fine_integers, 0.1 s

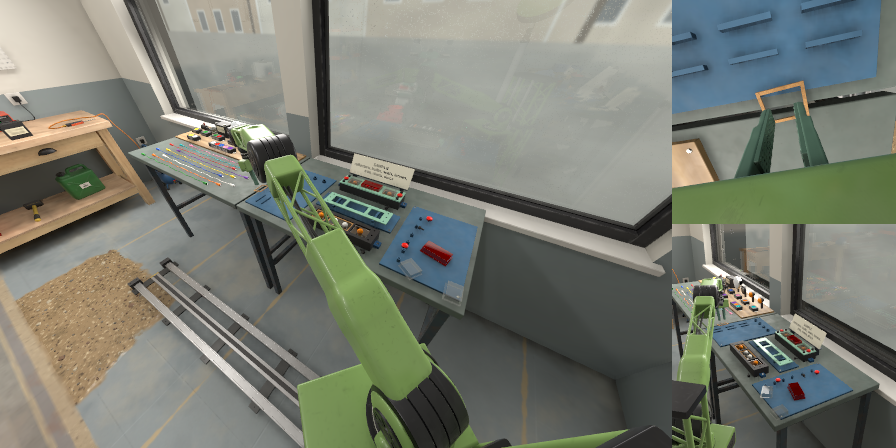R 1084 274 856, -16 -14 -98, -71 70 2, 26. Base. Head -16 42. Camera 20 172 1474, 71 -20 -67, -28 -96 0
108359,27354,85590,11391,-27114,962,2616,0,0,0,-2794,7348

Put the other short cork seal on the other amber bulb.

108624,27590,85492,11405,-27179,1045,2616,2,2,-1,-2801,7345
